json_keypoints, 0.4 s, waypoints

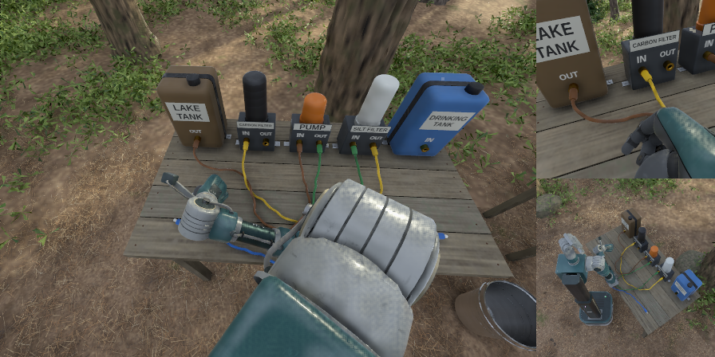R 465 -209 895, 66 7 -75, 4 -100 -6, 19, tips 15 23 124, 15 71 126, 6 43 74, -10 40 66, -22 39 59. Base. Head -53 56. Camera 94 -60 1460, 34 -45 -83, -80 -60 0
{"arm": {"points": [386.1, -217.5, 984.4, 464.7, -189.4, 896.0, 466.2, -228.6, 893.6], "thumb": [14.9, 22.9, 124.2], "index": [14.7, 71.3, 125.5], "middle": [6.4, 43.3, 74.2], "ring": [-9.7, 40.1, 65.8], "little": [-21.7, 39.2, 59.3]}, "base": [0.0, 0.0, 0.000], "head": [-0.924, 0.976]}

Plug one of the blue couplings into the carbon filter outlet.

{"arm": {"points": [365.3, -137.5, 946.8, 434.8, -98.1, 855.1, 445.5, -136.2, 855.4], "thumb": [14.5, 22.9, 124.8], "index": [14.6, 70.9, 125.4], "middle": [6.3, 43.4, 74.0], "ring": [-9.8, 40.2, 65.7], "little": [-21.4, 39.7, 58.5]}, "base": [0.1, -0.2, 0.000]}
